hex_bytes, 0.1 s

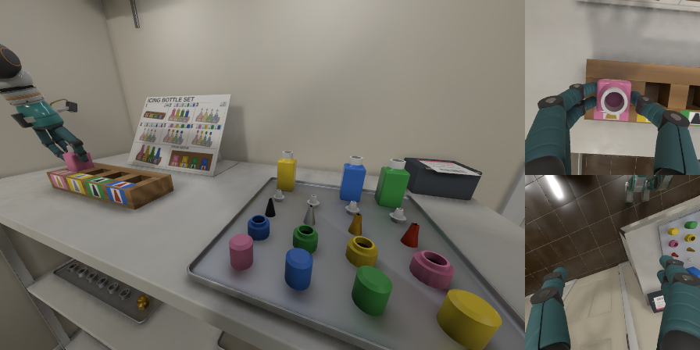R 429 -160 -66, 1 100 0, -78 0 63, 126, tips 0 -75 146, 12 74 147, -12 74 147. L -539 120 493, 10 95 29, 94 0 -33, 43, tips 0 32 145, 12 -28 147, -12 -28 146. Base. Head 39 20. Camera 207, 0 34 94, 100 0 0

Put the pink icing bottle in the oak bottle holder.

80080080080080080000080080080080080080080080080080080080080080080099A8008168008007E28008007E9800800800800800800
